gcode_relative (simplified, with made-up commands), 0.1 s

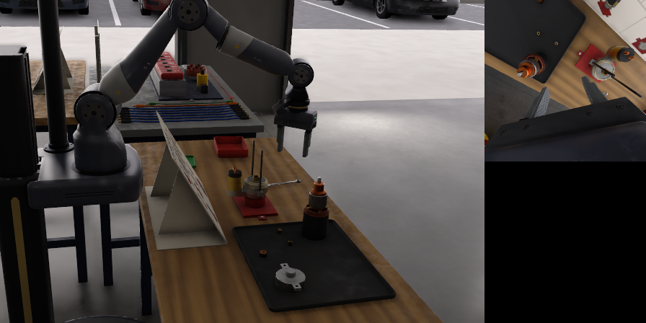R 592 -120 233, -1 1 -100, -77 64 1, 66. Base. Camera 40 -1538 783, 26 90 -36, 97 -26 4

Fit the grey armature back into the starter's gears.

G91 G1 X11.2 Y-20.5 Z-5.3
